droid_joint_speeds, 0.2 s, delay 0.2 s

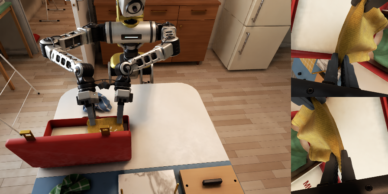R joints 99 39 -94 83 68 -55 -33, 661 -185 235, 72 13 -69, 70 -14 70, 8. L joints 102 -5 -100 54 68 -59 -17, 659 -82 234, 71 -14 -69, -70 -13 -70, 7. Torso joints 348. Base. Camera 1170 -54 841, -72 10 -68, 11 99 3

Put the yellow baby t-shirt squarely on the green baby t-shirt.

[-0.12, 0.00, -0.01, -0.04, -0.16, 0.19, 0.07, 0.95, -0.07, -0.06, -0.13, -0.11, -0.07, 0.17, 0.07, 0.96, 0.000, 0.000, 0.000, 0.00]
